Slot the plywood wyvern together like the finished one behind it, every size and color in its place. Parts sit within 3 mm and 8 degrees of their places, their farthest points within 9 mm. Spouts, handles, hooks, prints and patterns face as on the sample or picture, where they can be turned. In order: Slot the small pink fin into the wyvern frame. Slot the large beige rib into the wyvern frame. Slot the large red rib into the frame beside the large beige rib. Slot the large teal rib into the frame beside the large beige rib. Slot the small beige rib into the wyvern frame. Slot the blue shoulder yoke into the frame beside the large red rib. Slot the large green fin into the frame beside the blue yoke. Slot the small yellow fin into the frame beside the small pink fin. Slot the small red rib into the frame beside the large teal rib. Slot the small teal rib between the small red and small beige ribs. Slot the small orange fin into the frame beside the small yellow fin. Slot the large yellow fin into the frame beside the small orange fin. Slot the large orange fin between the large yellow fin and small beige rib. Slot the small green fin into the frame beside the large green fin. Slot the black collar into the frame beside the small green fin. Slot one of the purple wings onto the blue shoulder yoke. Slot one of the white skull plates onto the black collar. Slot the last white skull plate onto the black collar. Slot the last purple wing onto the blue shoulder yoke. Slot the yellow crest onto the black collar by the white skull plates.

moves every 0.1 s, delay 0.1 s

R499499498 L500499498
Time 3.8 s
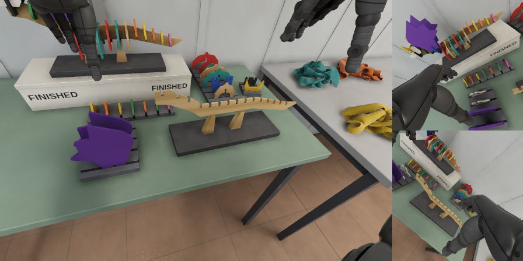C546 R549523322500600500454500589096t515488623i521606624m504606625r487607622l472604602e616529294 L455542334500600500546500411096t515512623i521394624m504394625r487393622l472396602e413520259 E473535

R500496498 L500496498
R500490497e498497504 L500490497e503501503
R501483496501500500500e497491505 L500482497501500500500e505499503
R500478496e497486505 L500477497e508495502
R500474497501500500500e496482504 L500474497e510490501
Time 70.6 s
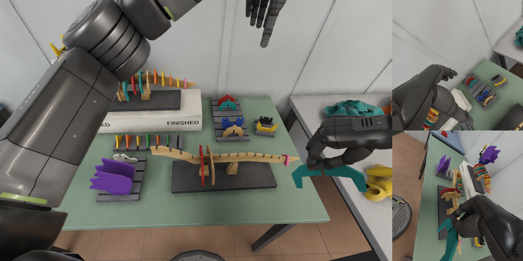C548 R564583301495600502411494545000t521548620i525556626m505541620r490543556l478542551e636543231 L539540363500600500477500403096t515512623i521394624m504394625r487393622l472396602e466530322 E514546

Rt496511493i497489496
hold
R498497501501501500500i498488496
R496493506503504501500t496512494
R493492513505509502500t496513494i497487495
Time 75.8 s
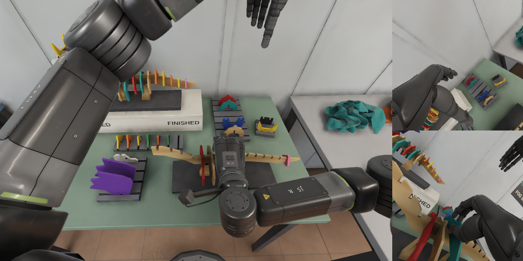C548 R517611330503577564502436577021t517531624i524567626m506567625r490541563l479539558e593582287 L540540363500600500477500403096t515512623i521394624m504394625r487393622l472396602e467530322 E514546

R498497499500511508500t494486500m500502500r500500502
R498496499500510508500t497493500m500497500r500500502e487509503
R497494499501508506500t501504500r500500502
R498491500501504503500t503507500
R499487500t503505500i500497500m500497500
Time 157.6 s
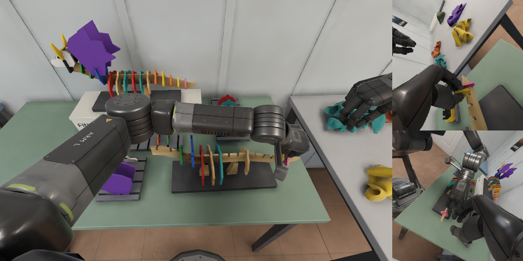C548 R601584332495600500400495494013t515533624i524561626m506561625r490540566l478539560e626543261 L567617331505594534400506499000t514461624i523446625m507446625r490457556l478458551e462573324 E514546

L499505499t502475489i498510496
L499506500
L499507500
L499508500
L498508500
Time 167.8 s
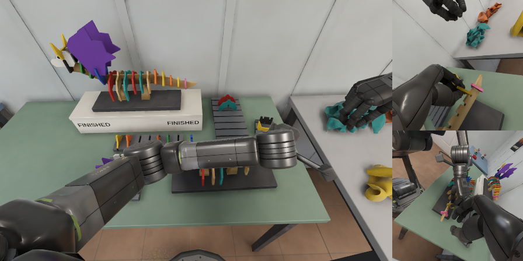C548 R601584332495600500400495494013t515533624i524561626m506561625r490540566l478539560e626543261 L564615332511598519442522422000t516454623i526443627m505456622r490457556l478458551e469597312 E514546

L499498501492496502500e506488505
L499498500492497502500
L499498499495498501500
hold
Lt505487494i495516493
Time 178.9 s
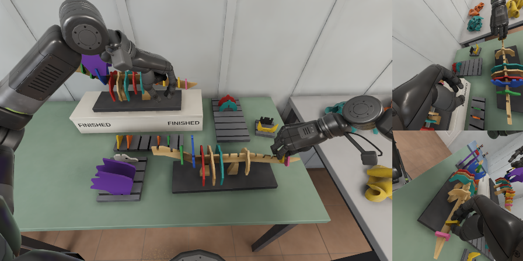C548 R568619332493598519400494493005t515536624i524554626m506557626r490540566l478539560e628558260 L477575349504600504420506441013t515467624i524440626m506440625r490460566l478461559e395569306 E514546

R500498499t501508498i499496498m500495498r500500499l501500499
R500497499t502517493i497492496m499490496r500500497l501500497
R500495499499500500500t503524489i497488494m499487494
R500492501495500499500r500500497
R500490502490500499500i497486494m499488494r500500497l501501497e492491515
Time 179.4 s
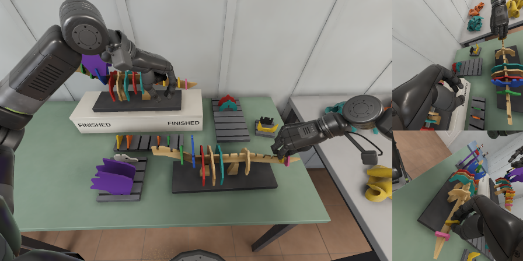C548 R568618332493598517400494493001t515539624i524554626m506555625r490540563l479539557e627558261 L477575349504600504420506441013t515467624i524440626m506440625r490460566l478461559e394569306 E514546

R500489503488500499500
R500488502488500499500r500500497
R500491501492500500500t503523490m501489495r500500497l500500498
hold
R500500499r500501497l500500498
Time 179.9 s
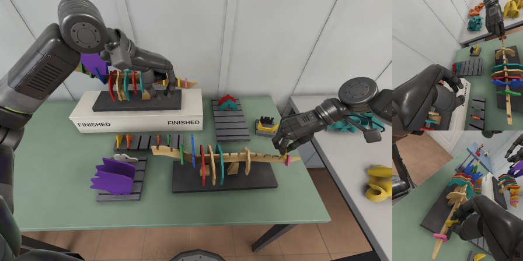C548 R568614333494600500400494494000t515538624i524553626m506554625r490540559l479540554e623554268 L477575349505600504420506441013t515467624i524440626m506440625r490460566l478461559e395568306 E514546

hold
hold
R500503499499503501500t502523490r499501499l500501499
R500506499498506503500
R500506499498505502500
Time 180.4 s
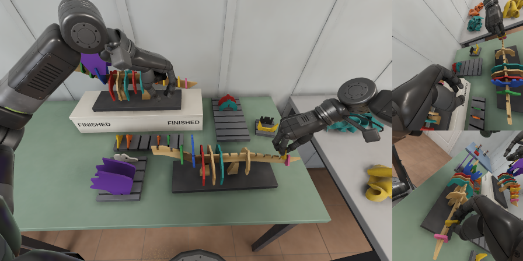C548 R568615333492600499400492498000t516538624i524553626m508554625r490542557l479541552e623556267 L477575349504600504420506441013t515467624i524440626m506440625r490460566l478461559e395568306 E514546

R500505499r500501499l500501499
R500505499500500500500
R500505499
R500505499
R500506499
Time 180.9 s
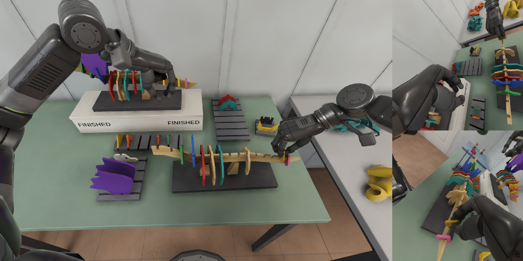C548 R567618333491600498400491500000t516539624i524553626m508554625r490542556l478542551e623557267 L477575349504600504420506441013t515467624i524440626m506440625r490460566l478461559e395568307 E514546

R501507499
R501507499
R501508499
R500508499
R500508499
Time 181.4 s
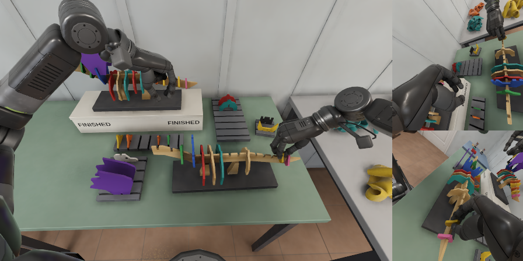C548 R567620333491600498400491500000t515539624i524553626m508554625r490542556l478542551e623558268 L477575349504600504420506441013t515467624i524440626m506440625r490460566l478461559e395568306 E514546

R500508499
hold
hold
hold
hold
R500502498t502512496i498493498m499495498
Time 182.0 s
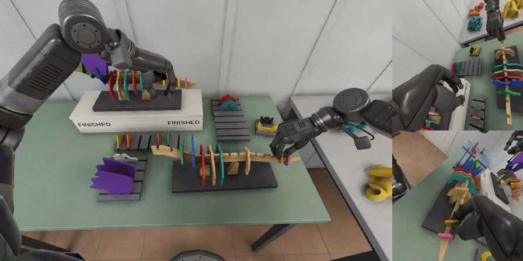C548 R567621333491600498400491500000t515538624i524553626m508554625r490542556l478542551e623559268 L477575349504600504420506441013t515467624i524440626m506440625r490460566l478461559e395568307 E514546

R500499498t501500500i500499500m500499500
Rt500499500i500501500m500501500
R500499498t500499500i500502500m500502500
R501498498t500499499i500502499m500502499
R500496498t500498500i500503500m500503500
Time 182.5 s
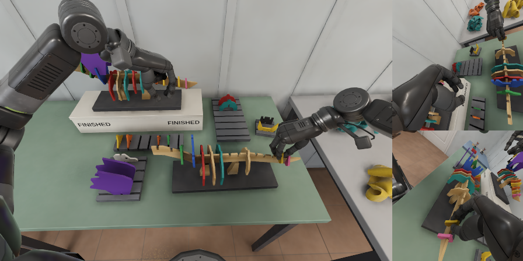C548 R567620333491600498400491500005t516536624i524555626m508556625r490542556l478542551e623559267 L477575349504600504420506441013t515467624i524440626m506440625r490460566l478461559e395568306 E514546

R500490498501499500500t500497500i500504500m501504500e500492501
R499484499501498499500i500503500m501504500
R498482499501497498500t500499500i500504500m500503500r500500503l500499503
R495486499501497498500m499501500r500499504
R492490499501497499500i500502500r500498507l501498506
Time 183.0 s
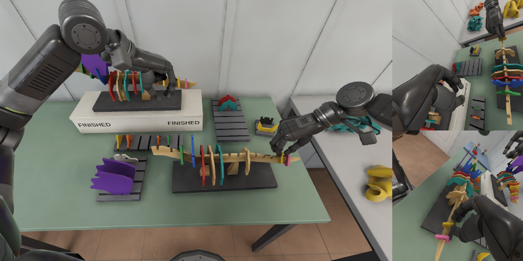C548 R567615333493600499400493497012t516533624i524560626m508561625r490542557l478541552e623555268 L477575349504600504420506441013t515467624i524440626m506440625r490460566l478461559e395568306 E514546

R490496498501497499500m499500501l500499504
R493501499r500500504l500500503
R498503499r500500502l500500502
R501505499t499500501m499500500r500500502
R503505499r500500502
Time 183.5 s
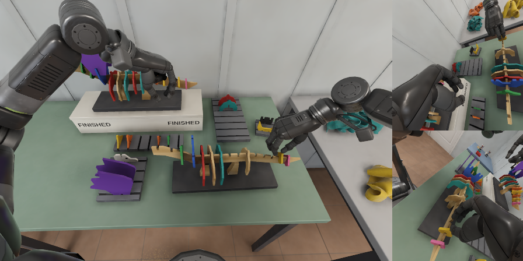C548 R564614332494600500400494494012t516534624i524561626m507561626r490541564l478540558e622555269 L477575349504600504420506441013t515467624i524440626m506440625r490460566l478461559e395568306 E514546

R502507499r500500502l501500501
R501509499t499498501
Rt499496501
Rt498495501l500499501
Rt498494501
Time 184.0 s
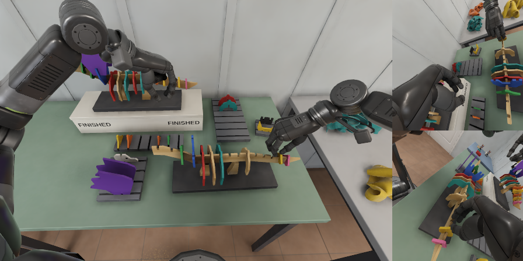C548 R564616333494600500400494494009t516537624i524561626m506561626r490541566l479540559e622556269 L477575349504600504420506441013t515467624i524440626m506440625r490460566l478461559e395569307 E514546

Rt498493501
Rt498492501
hold
Rt498492502
Rt497492502
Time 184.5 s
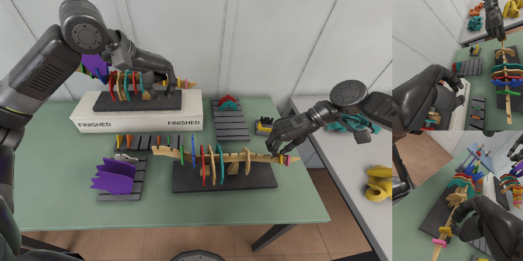C548 R564616333494600500400494494011t516535623i524561626m506561626r490540566l478539560e622556269 L477575349505600504420506441013t515467624i524440626m506440625r490460566l478461559e395569307 E514546

Rt497492502
Rt497492502
R502503499t498492502
Rt498492502
Rt498492501
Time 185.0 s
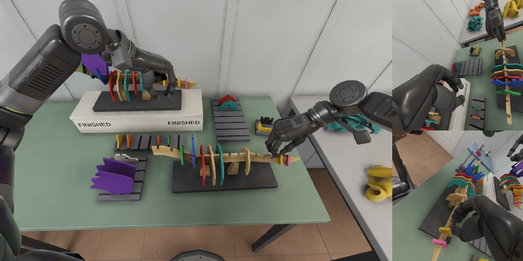C548 R564616333494600500400494494013t515532625i524561626m506561626r490540566l478539560e622556269 L477575349505600504420506441013t515467624i524440626m506440625r490460566l478461559e395569307 E514546

Rt499497500
R500500499500500500500t500500499 L500499499
Rt501503500
Rt501504500
R500496499t501505500
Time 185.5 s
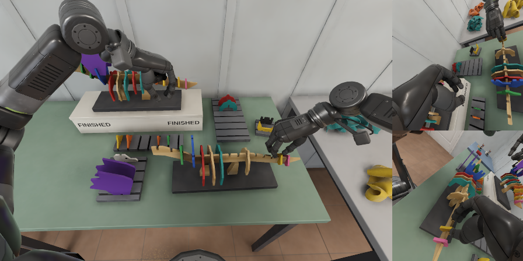C548 R565617332495600500400495494019t513527625i524561626m506561626r490540566l478539560e622556269 L477575349504600504420506441013t515467624i524440626m506440625r490460566l478461559e394568306 E514546

R500494499t502506499
R500492499t502506499
R500491499t501503499
R500491499t500501500
R500493499
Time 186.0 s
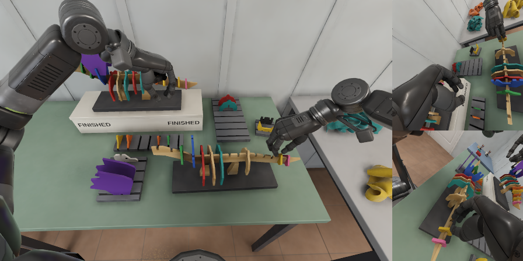C548 R565614332495600500400495494012t515534624i524561626m506561626r490540566l478539560e622555269 L477575349504600504420506441013t515467624i524440626m506440625r490460566l478461559e395568306 E514546

R500495499t500499500
hold
hold
hold
R500503499
R499507499e499500501
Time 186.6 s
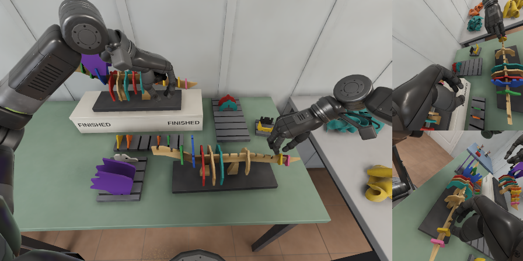C548 R564613332494600500400494494013t515533624i524561626m506561626r490540566l478539560e622555269 L477575349504600504420506441013t515467624i524440626m506440625r490460566l478461559e395568306 E514546

R499508499
R499507500
R501508499
R501508499
R501508498
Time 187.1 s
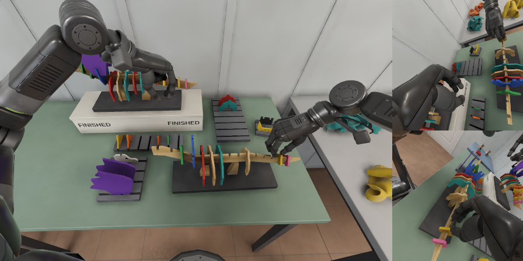C548 R564617333494600500400494494013t515533624i524561626m506561626r490540566l478539560e622556269 L477575349504600504420506441013t515467624i524440626m506440625r490460566l478461559e395569306 E514546

R500509498
R500508499
hold
hold
Rt500498501
